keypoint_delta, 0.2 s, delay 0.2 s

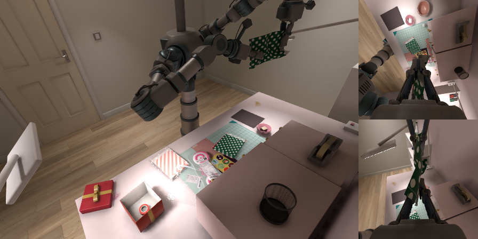R 301 256 737, 87 34 34, 36 1 -93, 2. L 402 225 771, -1 100 0, 31 0 -95, 2. Base. Camera 817, -5 60 80, 100 9 0

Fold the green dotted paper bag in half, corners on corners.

R499500497499501503503501495 L501500501502499505503499496 B500500500
